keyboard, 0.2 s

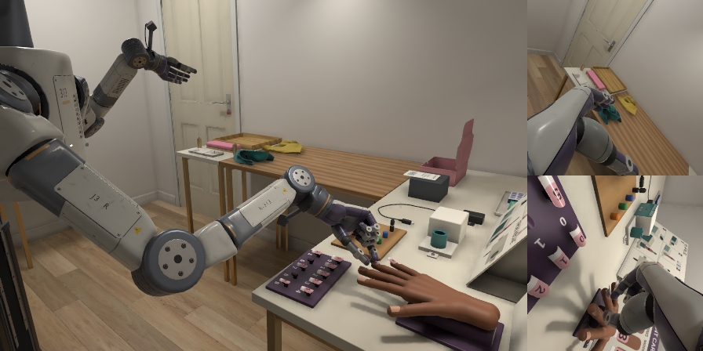R 220 388 658, 44 61 -65, 75 14 64, 10, tips 15 29 125, 16 64 125, 6 44 75, -10 40 66, -22 39 59. L -268 3 1318, 87 34 35, 39 -6 -92, 96, tips 15 12 123, 21 -106 124, 4 -106 125, -13 -107 122, -28 -104 102. Base. Camera 467, -1 29 96, 100 2 0

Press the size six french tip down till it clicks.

R> x1 index -1 1 0
